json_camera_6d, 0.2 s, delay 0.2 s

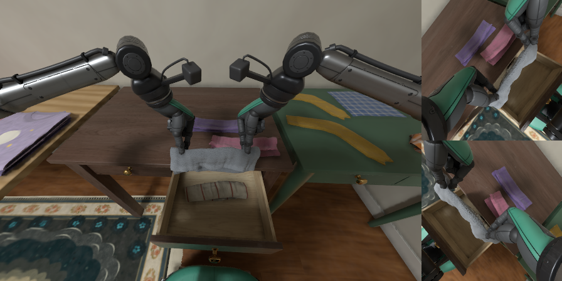R 95 18 375, -2 95 31, -31 -30 90, 0, tips 15 40 126, 16 56 127, 7 45 63, -11 43 56, -22 42 51. L -72 18 380, -1 95 32, -42 29 -86, 0, tips 17 -35 126, 17 -52 126, 6 -45 62, -10 -43 56, -22 -42 51. Base. Head 3 32. Camera 1195, -1 -70 -72
{"right": {"position": [0.095, 0.018, 0.375], "rotation": [-0.950, 0.077, -0.304, -0.313, -0.303, 0.900], "gripper": 0.000, "thumb": [0.015, 0.040, 0.126], "index": [0.016, 0.056, 0.127], "middle": [0.007, 0.045, 0.063], "ring": [-0.011, 0.043, 0.056], "little": [-0.022, 0.042, 0.051]}, "left": {"position": [-0.072, 0.018, 0.380], "rotation": [0.908, 0.142, -0.395, -0.419, 0.286, -0.861], "gripper": 0.000, "thumb": [0.017, -0.035, 0.126], "index": [0.017, -0.052, 0.126], "middle": [0.006, -0.045, 0.062], "ring": [-0.010, -0.043, 0.056], "little": [-0.022, -0.042, 0.051]}, "base": [0.000, 0.000, 0.000], "head": [0.052, 0.557]}

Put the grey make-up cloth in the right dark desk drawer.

{"right": {"position": [0.094, 0.054, 0.362], "rotation": [-0.949, 0.078, -0.304, -0.313, -0.301, 0.901], "gripper": 0.000, "thumb": [0.016, 0.059, 0.120], "index": [0.019, 0.037, 0.121], "middle": [0.007, 0.045, 0.063], "ring": [-0.011, 0.044, 0.055], "little": [-0.022, 0.041, 0.052]}, "left": {"position": [-0.073, 0.054, 0.367], "rotation": [0.907, 0.144, -0.397, -0.422, 0.285, -0.861], "gripper": 0.000, "thumb": [0.017, -0.052, 0.120], "index": [0.019, -0.037, 0.120], "middle": [0.006, -0.045, 0.062], "ring": [-0.010, -0.043, 0.056], "little": [-0.021, -0.042, 0.051]}, "base": [0.000, 0.000, 0.000], "head": [0.052, 0.557]}
